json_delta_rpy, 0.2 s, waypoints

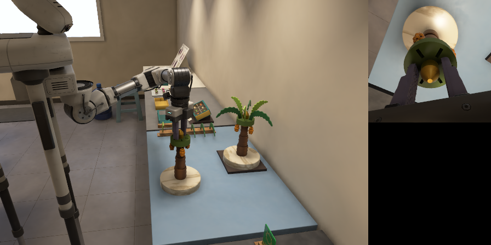R 565 -290 227, -1 0 -100, 89 45 -1, 35. Base. Camera 204 -1087 674, 39 82 -41, 90 -43 0

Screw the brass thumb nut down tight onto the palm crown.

{"arm": {"position": {"x": 1.8, "y": -0.8, "z": 0.0}, "rotation": {"roll": -0.5, "pitch": 0.2, "yaw": 36.5}}, "base": {"forward": 0.3, "left": 0.1, "turn_left": 0.0}}
